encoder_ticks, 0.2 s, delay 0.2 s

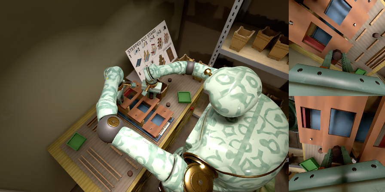R joints 76 20 -62 102 130 -146 -161, 463 -72 959, 0 1 -100, 92 38 1, 28. L joints 116 13 -112 70 141 -96 103, 572 78 1006, -1 0 -100, -38 92 0, 28. Torso joints 295. Base. Camera 148 371 1739, 37 -44 -82, -79 -61 -3
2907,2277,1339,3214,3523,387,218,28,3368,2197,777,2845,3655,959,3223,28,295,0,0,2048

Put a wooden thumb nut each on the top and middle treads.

2894,2275,1342,3212,3509,388,212,0,3363,2196,777,2842,3651,962,3220,0,295,0,0,2048
